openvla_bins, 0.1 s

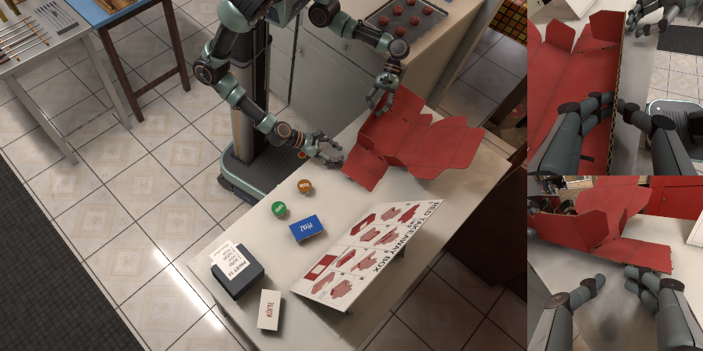R 270 -81 1380, 92 27 29, -9 87 -49, 26, tips 0 -22 145, 12 21 146, -12 21 146. L 422 -241 1441, -29 91 28, -86 -38 34, 0, tips 0 7 142, 12 -6 144, -12 -8 145. Base. Camera 2024, 1 -49 -87

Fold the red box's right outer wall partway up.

126 127 129 128 129 129 52 128 128 128 128 128 128 128 128 128 127 125 124 128 131 133 0 128 128 128 128 128 128 128 128 128 128 128 128
